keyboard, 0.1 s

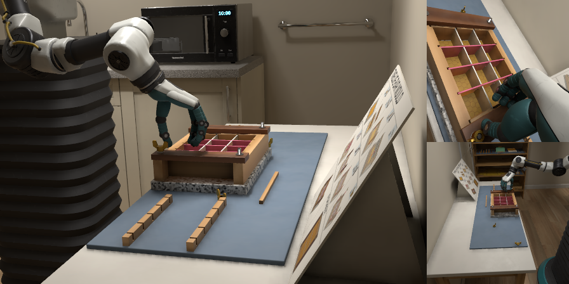R -80 277 1138, 0 100 1, 93 0 36, 34, tips 21 22 124, 21 71 125, 4 71 126, -12 71 122, -27 73 110. Base. Camera 387, -1 24 97, 100 4 0

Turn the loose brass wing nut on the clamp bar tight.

> a9 s4 e1 x3
